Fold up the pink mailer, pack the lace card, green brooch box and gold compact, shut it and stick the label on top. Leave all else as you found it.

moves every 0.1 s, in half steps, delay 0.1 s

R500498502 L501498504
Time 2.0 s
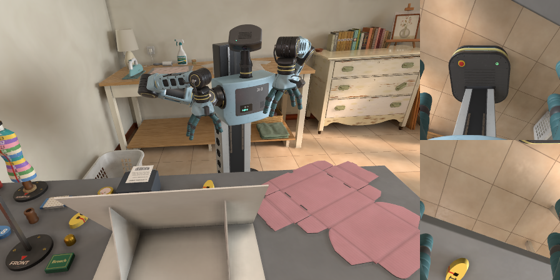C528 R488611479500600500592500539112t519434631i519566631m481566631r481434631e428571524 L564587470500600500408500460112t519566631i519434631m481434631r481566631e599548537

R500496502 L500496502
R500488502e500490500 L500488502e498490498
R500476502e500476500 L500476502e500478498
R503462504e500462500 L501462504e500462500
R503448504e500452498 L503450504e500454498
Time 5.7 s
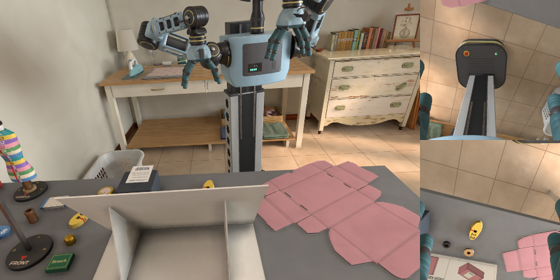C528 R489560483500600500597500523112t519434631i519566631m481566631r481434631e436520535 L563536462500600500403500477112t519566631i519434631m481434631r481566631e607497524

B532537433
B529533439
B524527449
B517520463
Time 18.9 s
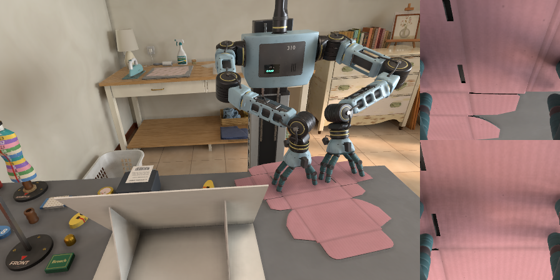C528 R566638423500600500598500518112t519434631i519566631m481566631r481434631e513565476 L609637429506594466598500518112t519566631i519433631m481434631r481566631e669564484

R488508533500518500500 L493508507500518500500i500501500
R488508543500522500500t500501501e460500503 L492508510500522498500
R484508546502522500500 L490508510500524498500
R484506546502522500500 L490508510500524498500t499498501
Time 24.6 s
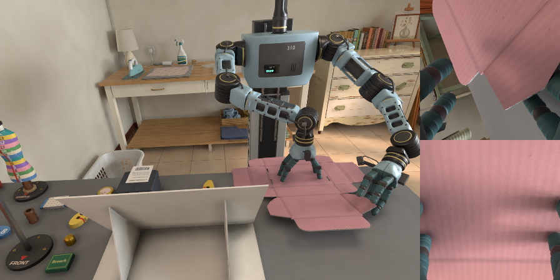C528 R574639435500600500600500502112t519433631i519566631m481566631r481433631e512565476 L605627384431552449542586530067t519543631i519459631m481458631r481542631e657578484

R489512508r500503501 L500410531472524546500t500498500e522522522
Rt500502501i500499501m500499500 L506400542472528548500t500497500e525520524
Rr500502501 L510396553476534543500t500497500e524510518
R495512507498502500500t501501501i500498501m500498501 L506402566481540538500t500496500
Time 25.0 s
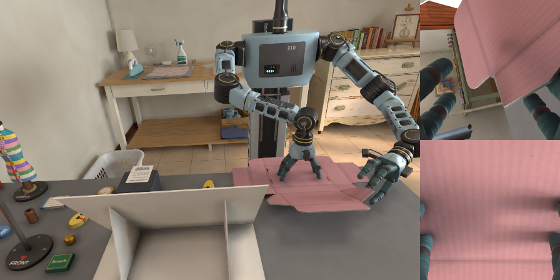C528 R573639435500600500600500500112t517434631i519568631m481567630r481434631e511565476 L604613389415526454523597513068t518544631i519459631m481458631r481542631e662581489

R495512507494502499500i500497501m500497501 L505412579486544535500t500496500
R496510509488502500500t502501500 L502426589491544530500t500495500e513512516
R494510509478502500500 L501444591494542521500t500495500
R494508511467500500500 L497460592499540514500t500496500
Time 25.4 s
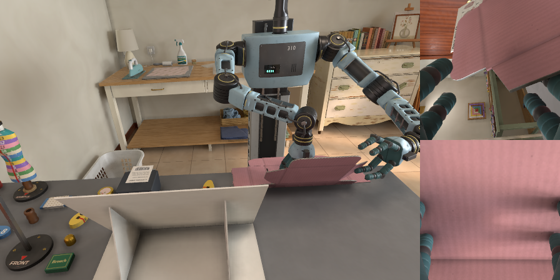C528 R573639436500600497600500500112t518434632i519568631m481567630r481434631e510565477 L605601399405508471508600502067t518543631i519459631m481458631r481542631e665582491

R495506515459500499500i500496501m500498501 L497476590500536508500t500497500
R495506517453500501500i500495501m500500501r500499499 L494486589501532506500t501498500
R495506517451502499500m500501500 L495494584500524502500t501498500
R495508517449500499500i500494502e478500504 L495502580500520500500
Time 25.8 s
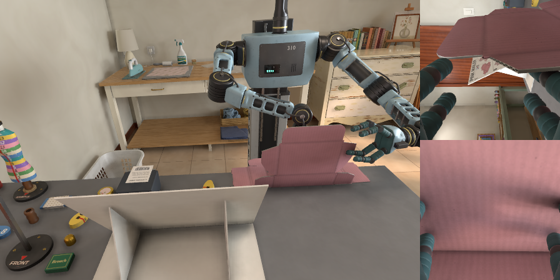C528 R573638437499597475600501500112t518434631i519569630m481565631r481435631e504564477 L605596416400502492502600500065t518540631i519459631m481458631r481542631e670585497

R497508517449500499500t502500500i500493503r500499500 L494508576501516494500e537502534
R497510519449500499500 L493514572500516492500t500500499e536498532
R495510519449500499500i500492503 L491518569500514488500
R495512519449500499500i500492503 L492524567500514488500
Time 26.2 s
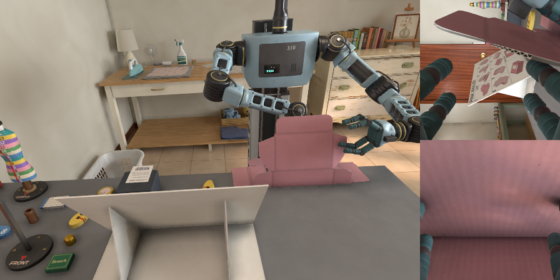C528 R573637438499588452600501500112t518434631i519568630m481566631r481434631e502563477 L604596426400504499504600500064t519539631i519459631m481458631r481542631e675585501

R495512519449500501500t503500500i500491504 L491528561500514488500t500502500
R497512519451500501500 L492530556500512488500
R497514519453500501500i500490504 L493532550500512490500t500502501
R497514517462500501500t504500500 L494532544500508492500t500503501
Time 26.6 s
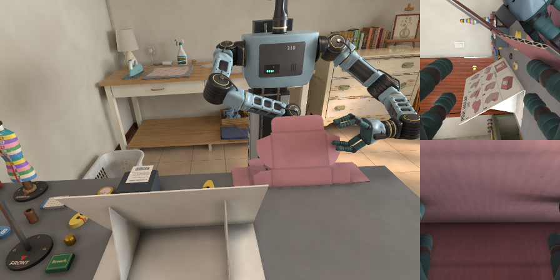C528 R573636440500568427600500499112t517434631i519568630m481566631r481434631e503568478 L603601438401511507511599499065t519540630i519459631m481458631r481542631e680585507

R496514513474500501500i500489504 L495532538
R498514509486500503500t505501500 L503514514501500494500
L517480470500494490500
R497514507498500502500i500489504 L528454432499488482500
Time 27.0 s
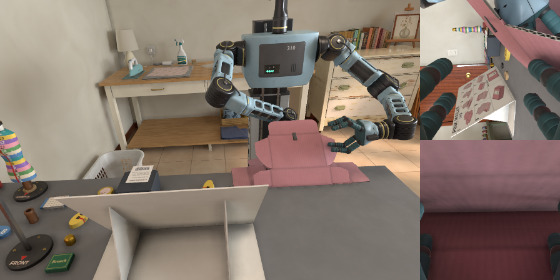C528 R573636441500556417600499500112t517433631i519568630m481566631r481434631e505570479 L603606443401514509514599499066t518541631i519459631m481458631r481542631e681586509

Rt505501501 L536444410499486472500e499450451
Ri500488504 L536452408497484464500e498442447
Rt505502501 L536460412498484456500
R495514505 L531472427499486460500
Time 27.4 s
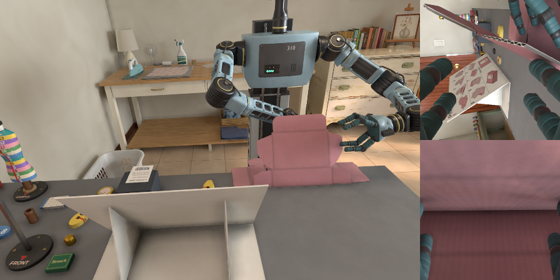C528 R573636441500555417600499500112t518433631i519567631m481566631r481434631e505571479 L608599431404527503527596500067t518542631i519459631m481458631r481542631e681579503

Ri500488504 L519482452499490472500
hold
Rt505503501 Lt500499500
hold
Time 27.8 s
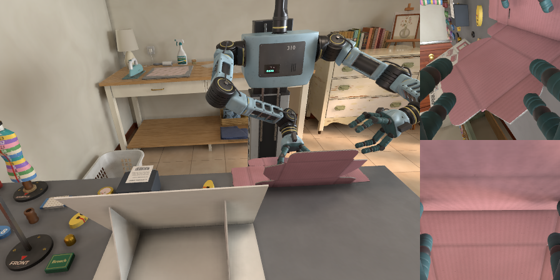C528 R573635441500555417600500500112t518433631i519567631m481566631r481434631e505570479 L612596421410544497543590501067t518543631i519459631m481458631r481542631e680573497

Ri500487504
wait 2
Rt505504501 L496500501
L494500501
Ri500486505
hold
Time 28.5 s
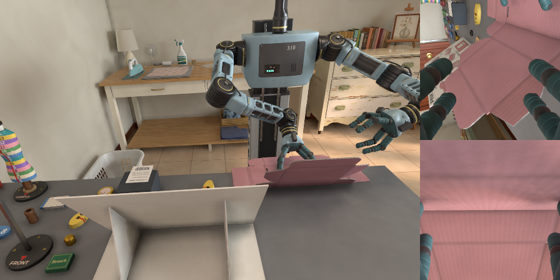C528 R573635441500555417600500500112t519433631i519567631m481566631r481434631e505570479 L612596421410544497544590501066t518542631i519459631m481458631r481542631e680573497

Ri500485505 L496500499
Rt505504501
hold
R495514507t503506501i500485503m500496500r500504500 L496500501502500498500t500504500i500495500m500496500r500504500
